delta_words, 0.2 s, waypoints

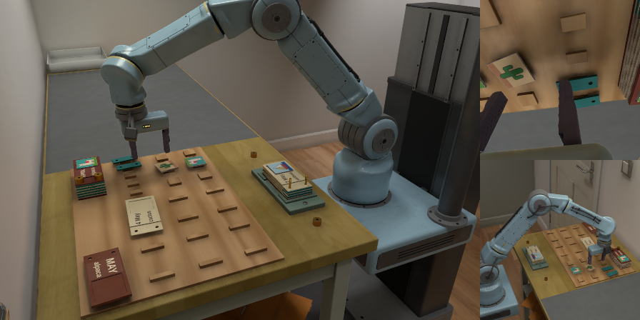R -241 407 842, 0 100 0, -91 0 -42, 64. Camera 1247, 0 45 89, 100 1 0

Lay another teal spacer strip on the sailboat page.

R left 43 down 10 away 6 tipleft 1
